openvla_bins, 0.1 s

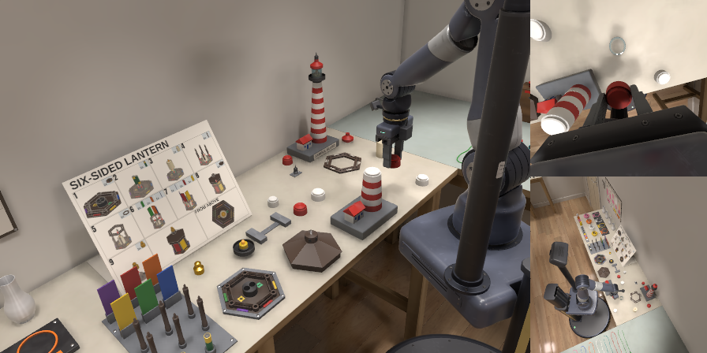R 359 -48 1277, 8 85 52, 72 -41 56, 44. Base. Camera 772, -8 -85 -52

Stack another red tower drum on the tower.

119 121 114 128 128 128 80 128 128 128
